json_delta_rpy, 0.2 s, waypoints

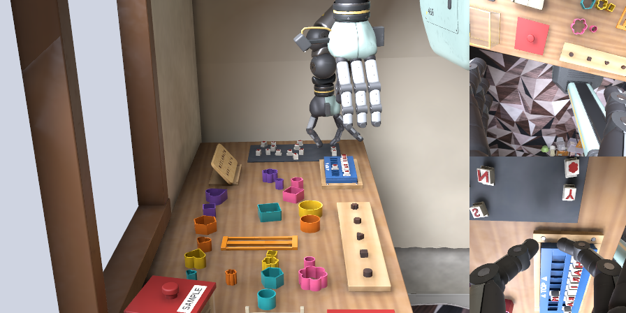R 290 -472 66, -3 1 -100, -100 4 3, 20, tips 0 -20 145, 23 99 132, 0 18 146, -23 100 132. L 417 356 409, 0 0 -100, 0 -100 0, 126, tips 0 76 145, 23 -74 147, 0 -74 147, -23 -74 147. Base. Camera 688 1465 726, -6 -94 -33, -100 8 -5

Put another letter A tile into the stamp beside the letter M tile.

{"right": {"position": {"x": 19.0, "y": -56.5, "z": 0.1}, "rotation": {"roll": -0.5, "pitch": 0.9, "yaw": 3.8}, "thumb": {"thumb_x": 0.0, "thumb_y": 0.1, "thumb_z": 0.1}, "index": {"index_x": 0.0, "index_y": 3.7, "index_z": -3.7}, "middle": {"middle_x": 0.0, "middle_y": -0.2, "middle_z": -0.1}, "ring": {"ring_x": 0.0, "ring_y": 3.7, "ring_z": -3.6}}, "left": {"position": {"x": 0.0, "y": 0.1, "z": -0.1}}}
